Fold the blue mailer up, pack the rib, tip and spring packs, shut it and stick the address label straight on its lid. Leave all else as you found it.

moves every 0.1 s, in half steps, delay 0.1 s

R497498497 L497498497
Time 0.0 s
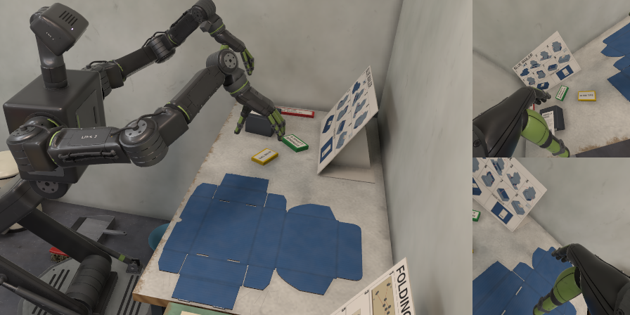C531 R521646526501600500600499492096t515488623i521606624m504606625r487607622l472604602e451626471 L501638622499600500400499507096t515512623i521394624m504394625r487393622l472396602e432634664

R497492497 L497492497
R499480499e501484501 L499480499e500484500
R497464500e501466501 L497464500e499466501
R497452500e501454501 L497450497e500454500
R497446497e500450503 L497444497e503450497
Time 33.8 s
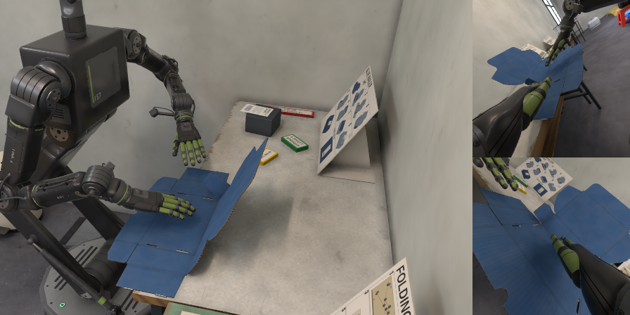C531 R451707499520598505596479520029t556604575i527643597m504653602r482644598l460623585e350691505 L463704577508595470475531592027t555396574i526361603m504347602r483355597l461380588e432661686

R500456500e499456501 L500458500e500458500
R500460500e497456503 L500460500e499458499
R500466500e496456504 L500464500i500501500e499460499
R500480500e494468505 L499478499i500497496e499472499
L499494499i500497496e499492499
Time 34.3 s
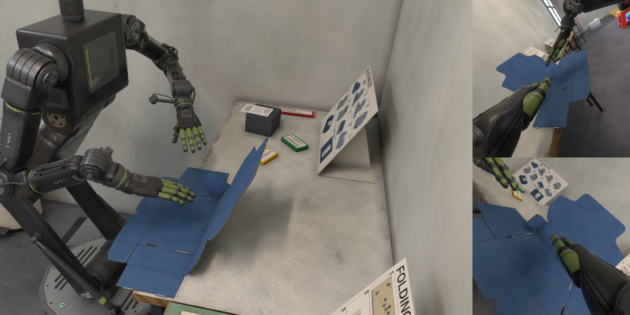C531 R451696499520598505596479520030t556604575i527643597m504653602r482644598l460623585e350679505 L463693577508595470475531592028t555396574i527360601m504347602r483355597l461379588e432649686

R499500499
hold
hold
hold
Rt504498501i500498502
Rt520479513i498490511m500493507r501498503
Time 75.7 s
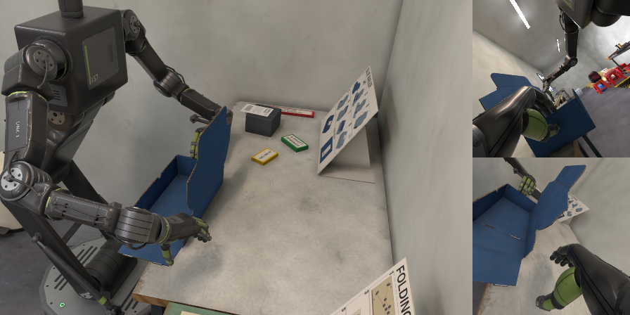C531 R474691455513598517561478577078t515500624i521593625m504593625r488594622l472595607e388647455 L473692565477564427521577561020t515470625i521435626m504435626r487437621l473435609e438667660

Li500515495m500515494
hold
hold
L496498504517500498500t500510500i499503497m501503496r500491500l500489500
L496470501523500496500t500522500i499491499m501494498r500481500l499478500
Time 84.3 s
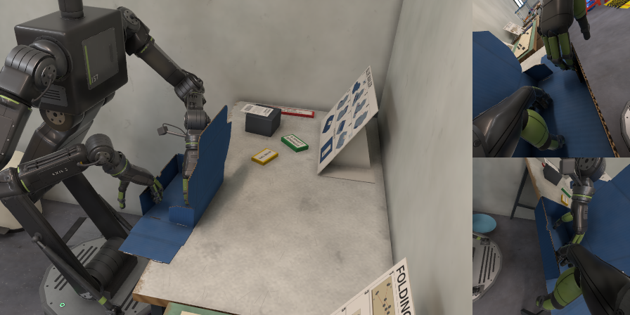C531 R435698509493600495583509555079t515500624i519594625m504593625r487594622l473594608e351662471 L471706534500600502497498600068t515494625i521409625m504413624r488409622l472408608e462660631

Ri504499500
R500494500501498499500
R512470478507498493500i505499500
R524444455511498485500i504498500
R512448438515498478500e457452474
R488468438518498473500i500499500e420448494
R469492439519500470500i498500500e403454520
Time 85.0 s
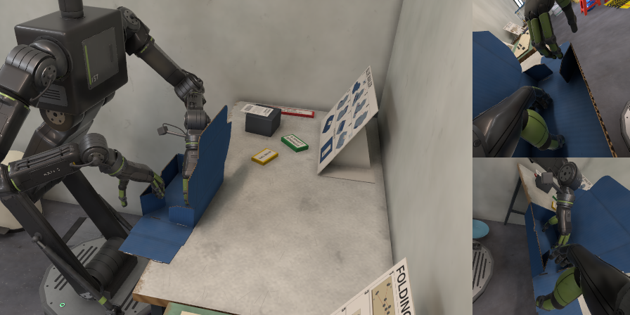C531 R438690502503600502583496556078t515500624i524593625m504593625r487594622l473594608e347655466 L471706534500600502497498600068t515493625i521408625m504413624r488409622l472408608e462660631

R459514437519502470500i497500500e406470545
R454534434519502470500e420494567
R450546432519502470500e443516578
R448552434519502470500e468532578
R447556438517500471500
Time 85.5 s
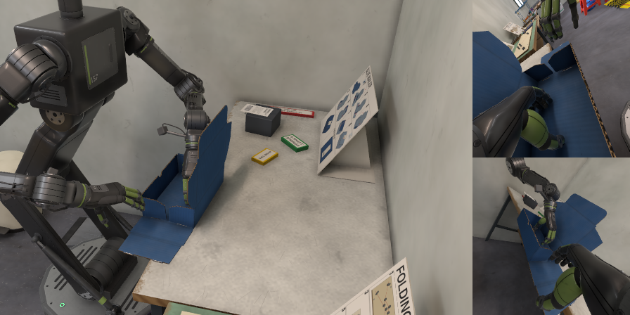C531 R428694486531593521577462552078t515500624i521593625m504593625r487594622l473594608e325650479 L471706534500600502497498600068t514493625i521408625m504413624r488409622l472408608e462660631

R446566446518500473500
R448576458518500473500
R459590472518500473500
R474602486517500477500
R503604495512498484500
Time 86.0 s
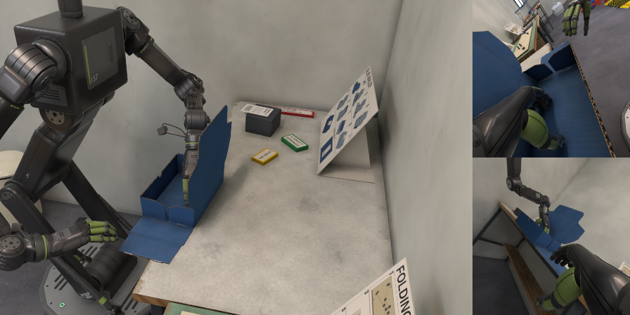C531 R415712474555575536562434542078t515500624i521593625m504593625r487594622l473594608e329662492 L471706534501600502497498600068t514493625i521408625m504413624r488409622l472408608e462660631

R535594500506498492500
R570560507503500497500
R586520512
R558468502499498501500e510500491
R519430491499496501500e470482487
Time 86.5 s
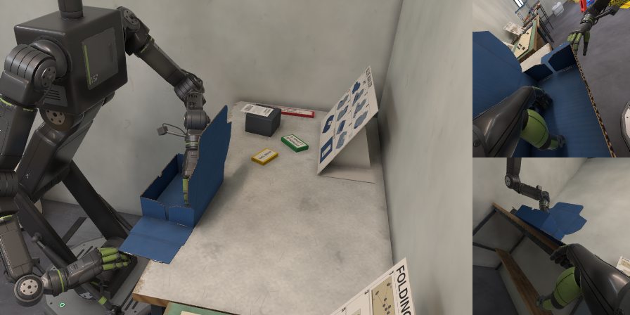C531 R426730475562566542555425536078t515500624i521593625m504593625r487594622l473594608e350673491 L471706534500600502497498600068t514493625i521408625m504413624r488409622l472408608e462660631

R499410487500488500500e462474475
R502406496500478500500
R510406508497470503500
R516412521497464505500
R522418534495462507500
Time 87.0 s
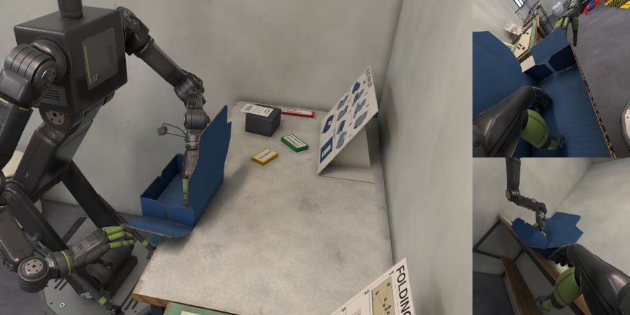C531 R428708474555568549550426546078t515500624i521593625m504593625r487594622l473594608e344667484 L471706534500600502497498600068t514494625i521408625m504413624r488409622l472408608e462661631

R532424541494462505500m500501500
R540436547493462504500
R545448551491464505500m500502500e549486456
R549458558491464505500
R548468556493466504500i500501500
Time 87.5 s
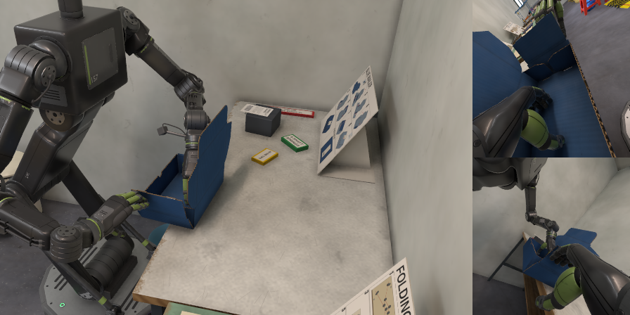C531 R436690485531574560534432565077t515500624i521592625m504593625r487594622l473594608e351662472 L471706534500600502497498600068t514494625i521408625m504413624r488409622l472408608e462660631

R531482537496478501500i500502500
R512494513i500503500
R503500503500500500500
Rm500499500
R504498504t500506500i500495500m500495500r500495500l500495502
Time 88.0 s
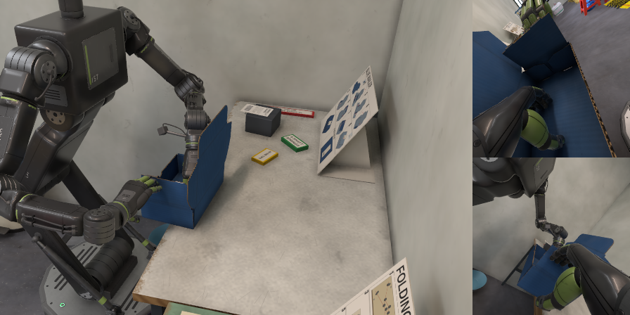C531 R442686492520577561524436573078t515500624i521593625m504594625r487594622l473594608e361662468 L471706534500600502497498600068t515494625i521408625m504413624r488409622l472408608e462660631

R521492514
R537488523t500506500i500495500m500495500r500495500l500495501
R540492529t499506500i500495500m500495500r500495500l500496500
R532500533t499506500i500495500m500495500r500495500l500497500
R527504533494500503500t500505500i500495500m500495500r500495500l499496500
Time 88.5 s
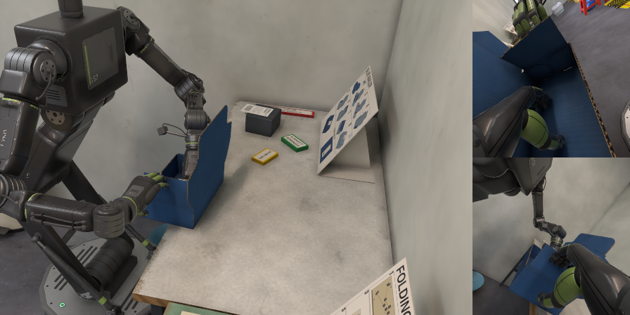C531 R448685496520577561524436573065t515507624i521585625m504588625r487588622l473587609e366663469 L471706534500600502497498600068t515494625i521408625m504413624r488409622l472408608e462660631

R522506531489500502500t500505500i500495500m500495500r500495500l499495500
R518510529483502505500t500504500i500495500m500495500r500495500
R514514528480502507500t500504500i499495500m500495500r500495500l500496500
R509516522480500507500t500504500i499495500m500495500r500495500l500495500
R508518517478500506500t500504500i499495500m500495500r500495500l500495500
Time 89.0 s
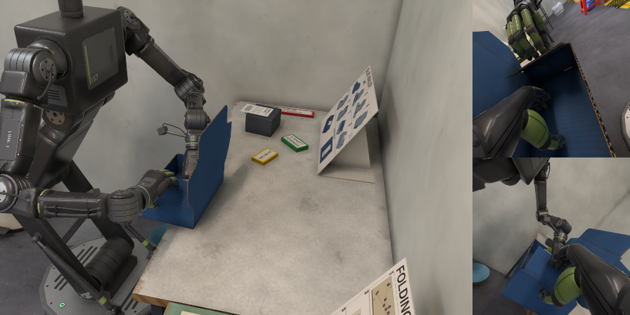C531 R452687504517584552526445580049t515514624i522576625m504579625r487580622l472581609e369664469 L471706534500600502497498600068t514494625i521408625m504413624r488409622l472408608e462660631

R505520514481502506500t500504500i500496500m500495500r500495500l500495500
R505520512484502506500t500504500i500495500m500495500r500495500l500495500
R505522509487500504500t500499500i500495500m500495500r500495500l500495500
R504524507487500504500i500495500m500495500r500495500l500495500
R501528504491500502500t501507499i500497499m500499499r500495500
